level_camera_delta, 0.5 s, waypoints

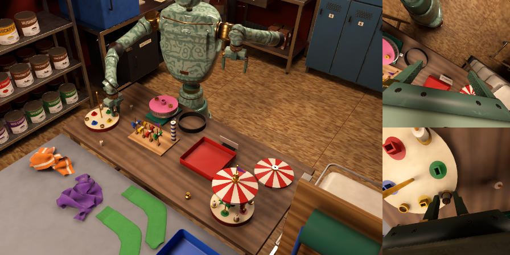R -446 1301 1642, 0 100 0, 61 0 79, 33. L 242 1011 1671, 0 100 0, 95 0 -32, 110. Base. Camera 1352, 0 65 76, 100 -1 0

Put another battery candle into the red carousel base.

R500376500500499500500 L500500500 B500500500
